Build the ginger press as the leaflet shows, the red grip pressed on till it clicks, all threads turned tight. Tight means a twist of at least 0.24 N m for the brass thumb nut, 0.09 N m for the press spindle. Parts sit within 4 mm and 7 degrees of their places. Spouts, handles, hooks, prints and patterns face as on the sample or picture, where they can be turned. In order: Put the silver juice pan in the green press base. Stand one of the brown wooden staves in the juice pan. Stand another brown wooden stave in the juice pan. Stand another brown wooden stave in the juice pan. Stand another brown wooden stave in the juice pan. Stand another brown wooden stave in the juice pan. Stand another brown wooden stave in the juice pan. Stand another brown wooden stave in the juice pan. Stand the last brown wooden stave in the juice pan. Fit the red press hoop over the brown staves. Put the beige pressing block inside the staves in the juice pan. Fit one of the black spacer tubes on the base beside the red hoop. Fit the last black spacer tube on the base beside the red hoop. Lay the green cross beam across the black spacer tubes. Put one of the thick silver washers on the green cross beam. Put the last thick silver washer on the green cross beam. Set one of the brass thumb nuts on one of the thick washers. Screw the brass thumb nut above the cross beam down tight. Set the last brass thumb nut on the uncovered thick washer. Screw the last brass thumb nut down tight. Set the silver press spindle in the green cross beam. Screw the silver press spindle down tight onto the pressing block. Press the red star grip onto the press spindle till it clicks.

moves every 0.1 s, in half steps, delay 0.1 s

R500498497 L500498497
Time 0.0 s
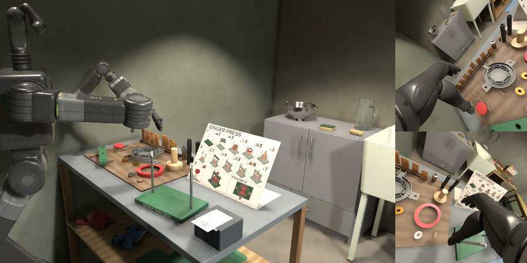C517 R446598587500600500592500538096t515488623i521606624m504606625r487607622l472604602e453560504 L406589675500600500408500462096t515512623i521394624m504394625r487393622l472396602e330595656

B500496494
B501487480
R500498494 L500496494 B501475461
B501465446
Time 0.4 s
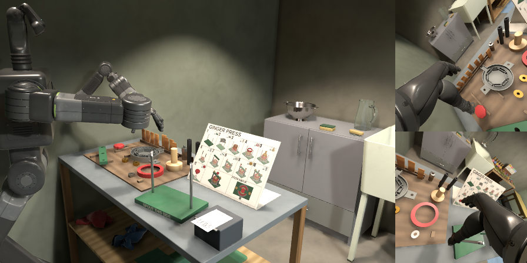C517 R449598582500600499594500535096t515488623i521606624m504606625r487607622l472604602e454560500 L411590672500600499406500465096t515512623i521394624m504394625r487393622l472396602e333595654

B501459437
B501460438
B501465446
L492500509 B501475462
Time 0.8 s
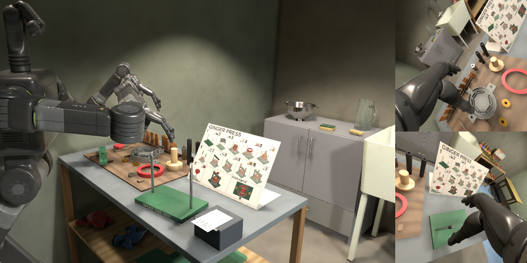C517 R463598546499600500598501518096t515488623i521606624m504606625r487607622l472604602e452560468 L442589641500600500402500482096t515512623i521394624m504394625r487393622l472396602e360595641

B500488481
hold
hold
hold
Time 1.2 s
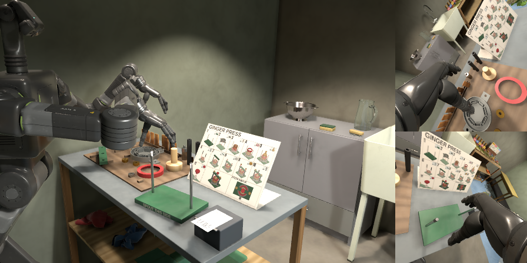C517 R464598538500600500599500513096t515488623i521606624m504606625r487607622l472604602e450560456 L448589633500600500401500487096t515512623i521394624m504394625r487393622l472396602e369595634

hold
hold
hold
hold
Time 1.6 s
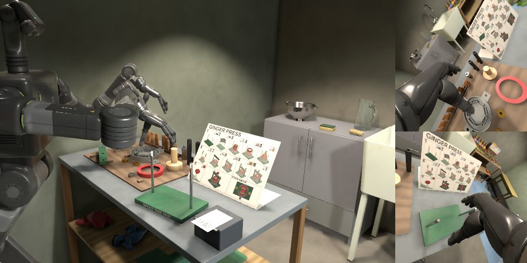C517 R464598538500600500599500513096t515488623i521606624m504606625r487607622l472604602e450560456 L448589633500600500401500487096t515512623i521394624m504394625r487393622l472396602e369595635

hold
hold
hold
hold
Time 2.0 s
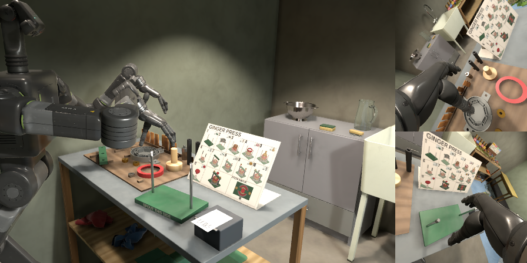C517 R464598538500600500599500513096t515488623i521606624m504606625r487607622l472604602e450560456 L448589634500600500401500487096t515512623i521394624m504394625r487393622l472396602e369595634

hold
Li501500500m501500500r500516501l500505502
Li502500500r500543492l502529507
Lm502500500r502563465l506558492
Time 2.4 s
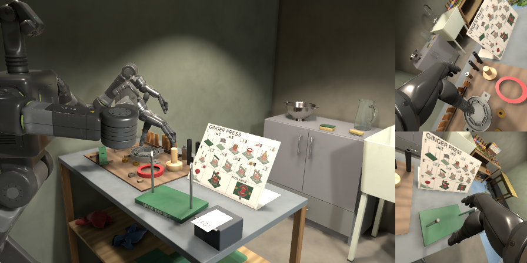C517 R464598538500600500599500513096t515488623i521606624m504606625r487607622l472604602e450560456 L448589634500600500401500487096t515512623i522394624m504394625r487402622l472399604e369595634

Li502500500r503550448l507559464
Lr503524456l505535455
Ll501509468
Ll500500488
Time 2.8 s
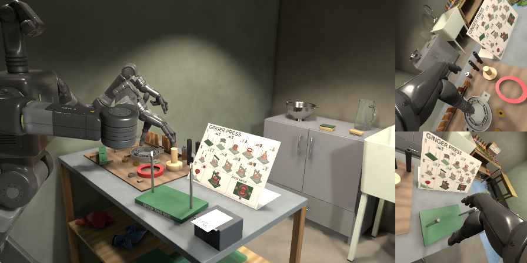C517 R464598538500600500599500513096t515488623i521606624m504606625r487607622l472604602e450560456 L448589634500600500401500487096t515512623i524395624m506394625r490461572l479462569e369595634

Lt500499500i500504501m500502500r500499496l501500494
R498498484 L496504499500506500500t500493501i500510501m500507500
R498498465 L494512500500514500500t500489501i500514501m500512500l500499497e478498506
R497496434500502500500 L490526502500528500500t500485501i500512500m500512500e461494512
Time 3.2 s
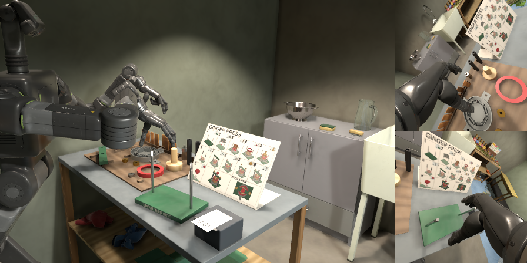C517 R464598537500600500599500513096t515488623i521606624m504606625r487607622l472604602e450560456 L448590634500600500401500489093t515508624i524402626m506398625r490460566l479461560e369595634

R498496407500504500500 L486538503500540500500t500487500i500511500m500512500e456500508
R498496387500506500500 L482548502499548501500t500488500i500511500m500512500e466512498
R497496378500506500500 L482552505499552501500t500487500i500511500m500512500
R499496377 L482556505499554501500t500493500i500504500m500511500
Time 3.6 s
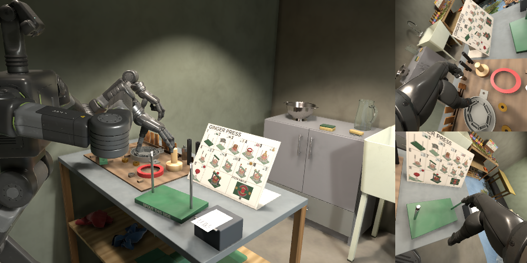C517 R464597518500600500599500510096t515488623i521606624m504606625r487607622l472604602e448560440 L445598635499600499401499517062t515492624i524417626m506414625r490460566l479461560e362595636

R499496377500504500500 L480558506499556501500t500496500i500504500m500505500
R499496380500504500500 L480556506500556503500t500497500m500504500
R499496380499506501500 L482554507500554503500t500494499i500505499m500503499r500500499l500500499
R499500380499506501500 L482554507500554503500t500501500i500501500m500501500r499500500
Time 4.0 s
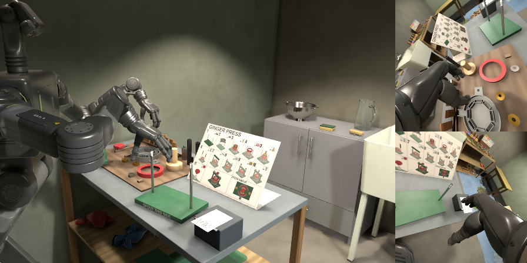C517 R464597494500600500600500508096t515488623i521606624m504606625r487607622l472604602e439560416 L441610636497600499415498552048t515485624i524422626m506422625r490460566l479461560e359597635

R502504380 L483556506499554501500t500497500i500502500m500502500
R504512380500504500500 L482556505501556501500t500501500i500499500m500499500
R509520381500506500500 L482556505501556501500
R512530384500506500500 L482554505501556501500i500499500l501500500e516486507
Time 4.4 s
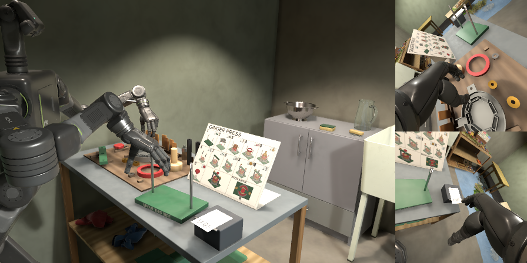C517 R465599471500600500600500504096t515488623i521606624m504606625r487607622l472604602e422558395 L438621638496600500440497580045t515483624i524424625m506423625r490460566l478461559e360597635

R516534382500506500500 L483556506501556501500e514480511
R516536382500506500500 L483554506501554501500e516474515
R514538384500506500500 L483556506501554501500e520478511
R515536389500506500500 L485552507501552501500e523480508
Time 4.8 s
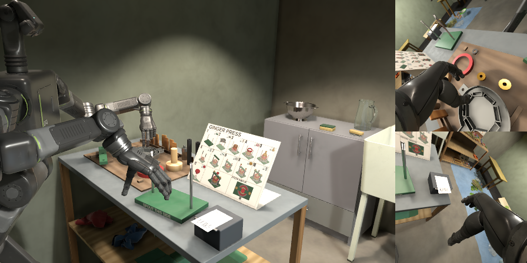C517 R468606447500600500600500500096t515488623i521606624m504606625r487607622l472604602e401556382 L434633639495600503474496597046t515484624i524423625m506422625r490460566l479461559e363593637

R515534392500506500500 L485552507501550501500e527486504
R512528412500506500500 L486542506501542501500
R509518439 L492528503501530501500
R504508470 L496512502
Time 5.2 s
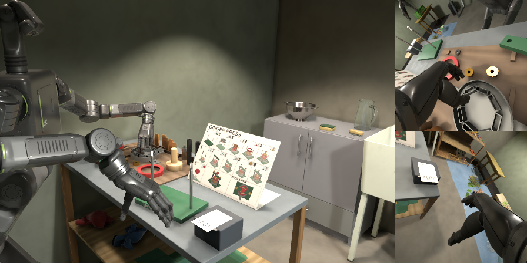C517 R471612428500600500600500496096t515488623i521606624m504606625r487607622l472604602e388552377 L431642640495600505506495600046t515484624i524423625m506422625r490460566l479461559e368591638

R501502487 L500504500500504500500
hold
R500500500
L500498500500500500500
L499502499
L497508497
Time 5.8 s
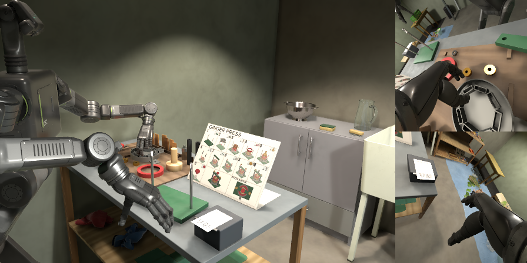C517 R471613425500600500600500496096t515488623i521606624m504606625r487607622l472604602e386551377 L431644641495600505510495599046t515484624i524423625m506422625r490460566l479461559e369591637

L496516496
L497528497
L497534497
L499528499
